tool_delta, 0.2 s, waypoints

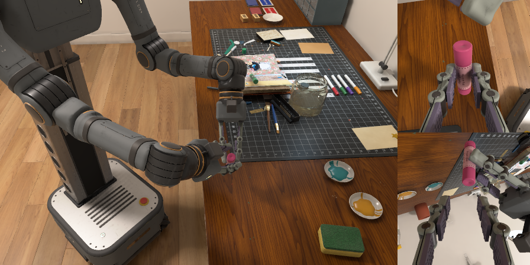R 71 562 520, 58 56 59, -43 -41 80, 38. L 84 629 585, -1 75 -66, -100 3 5, 20. Camera 755, 0 68 73, 100 0 0

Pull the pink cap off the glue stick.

R501499503500500503500 L504501504499502498480
